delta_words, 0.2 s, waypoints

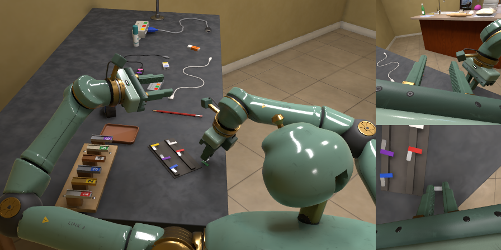R 82 661 806, -27 93 23, 62 -2 78, 16. L -46 462 840, 84 13 52, 47 31 -83, 44. Camera 685, 2 57 82, 100 -4 0

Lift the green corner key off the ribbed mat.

R right 4 up 3 near 12 tipnear 3 tipright 3 L right 0
